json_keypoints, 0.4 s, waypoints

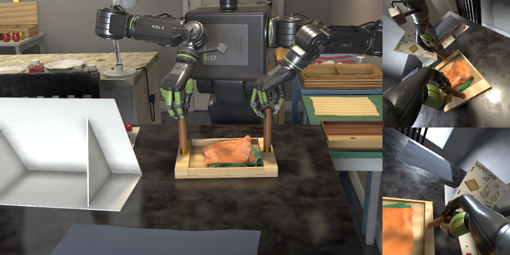R 513 -37 1061, 1 1 -100, 95 -32 0, 13, tips 13 31 124, 25 58 125, 6 61 126, -10 42 56, -22 41 51. L 463 196 1056, 2 1 -100, -23 97 1, 13, tips 17 -34 123, 24 -63 125, 5 -60 124, -10 -42 56, -22 -41 51. Base. Camera 1693 336 1482, -90 -26 -35, -27 96 -4
{"right": {"points": [511.9, -37.9, 1180.6, 496.9, -31.4, 1060.6, 528.3, -42.0, 1060.7], "thumb": [12.6, 31.4, 123.9], "index": [24.6, 58.3, 125.3], "middle": [6.0, 60.8, 125.6], "ring": [-10.3, 42.1, 56.2], "little": [-21.7, 41.3, 51.0]}, "left": {"points": [460.7, 194.7, 1176.1, 458.9, 211.7, 1056.2, 466.4, 179.9, 1056.1], "thumb": [16.6, -34.0, 123.2], "index": [24.4, -63.1, 124.8], "middle": [5.5, -60.2, 124.0], "ring": [-9.7, -42.2, 56.4], "little": [-21.8, -41.4, 51.0]}, "base": [0.0, 0.0, 0.000]}

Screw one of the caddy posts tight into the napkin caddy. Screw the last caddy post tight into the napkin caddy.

{"right": {"points": [513.7, -37.4, 1179.8, 509.2, -27.8, 1059.8, 518.3, -45.6, 1059.7], "thumb": [19.7, 47.9, 119.0], "index": [22.4, 50.3, 123.0], "middle": [5.6, 51.0, 121.5], "ring": [-10.2, 43.5, 55.6], "little": [-21.5, 41.7, 50.4]}, "left": {"points": [461.8, 194.7, 1174.5, 467.9, 203.9, 1054.6, 457.2, 187.0, 1054.4], "thumb": [18.5, -62.7, 110.0], "index": [21.1, -47.4, 119.1], "middle": [5.3, -47.4, 117.9], "ring": [-9.8, -42.3, 56.2], "little": [-21.5, -41.4, 51.0]}, "base": [0.1, 0.1, 0.000]}
